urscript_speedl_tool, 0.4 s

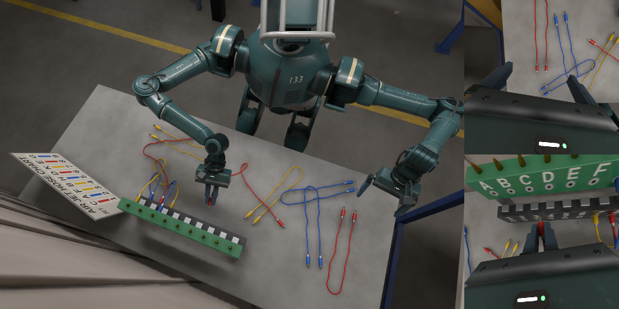R -104 968 257, -15 74 -66, -98 0 22, 12. L 426 897 226, -18 93 -31, -84 1 54, 110. Base. Camera 1935, -3 91 40, 100 3 0

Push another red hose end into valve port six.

speedl(in_tool([-0.081, 0.166, 0.114, -0.27, 0.01, 0.27]), a=5) # right
rq_move(255) # right
speedl(in_tool([0.000, 0.000, 0.000, 0.00, 0.00, 0.00]), a=5) # left
rq_move(0) # left
set_base([0.000, 0.000, 0.000])
